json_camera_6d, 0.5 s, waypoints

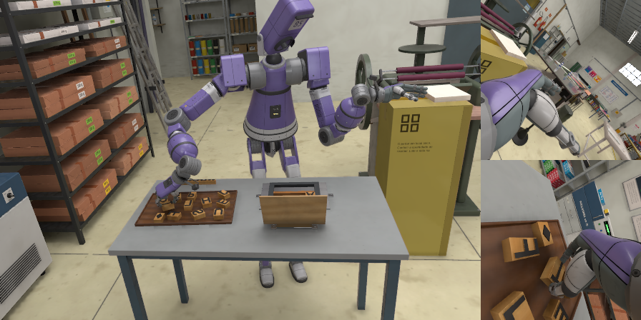R -307 180 1547, -10 64 77, -92 23 -31, 28, tips 15 17 124, 15 76 125, 6 44 71, -10 41 62. L 703 -257 1449, 78 32 -53, -62 43 -65, 96, tips 15 12 123, 21 -106 124, 4 -106 125, -13 -107 122. Base. Camera 820, -9 -90 -42
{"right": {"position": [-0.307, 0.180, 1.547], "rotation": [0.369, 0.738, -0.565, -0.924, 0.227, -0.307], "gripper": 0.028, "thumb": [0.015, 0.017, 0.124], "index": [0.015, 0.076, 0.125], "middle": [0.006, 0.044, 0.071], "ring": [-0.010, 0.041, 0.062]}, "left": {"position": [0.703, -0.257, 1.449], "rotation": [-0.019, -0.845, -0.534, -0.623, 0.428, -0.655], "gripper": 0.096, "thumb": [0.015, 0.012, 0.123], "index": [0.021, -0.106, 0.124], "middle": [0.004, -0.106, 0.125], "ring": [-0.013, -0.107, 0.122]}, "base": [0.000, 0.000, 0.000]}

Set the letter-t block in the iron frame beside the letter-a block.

{"right": {"position": [-0.281, 0.136, 1.517], "rotation": [0.537, 0.691, -0.484, -0.822, 0.301, -0.483], "gripper": 0.013, "thumb": [0.016, 0.031, 0.122], "index": [0.016, 0.063, 0.123], "middle": [0.006, 0.044, 0.065], "ring": [-0.010, 0.041, 0.058]}, "left": {"position": [0.703, -0.257, 1.449], "rotation": [-0.018, -0.845, -0.534, -0.623, 0.428, -0.655], "gripper": 0.096, "thumb": [0.015, 0.012, 0.123], "index": [0.021, -0.106, 0.124], "middle": [0.004, -0.106, 0.125], "ring": [-0.013, -0.107, 0.122]}, "base": [0.000, 0.000, 0.000]}
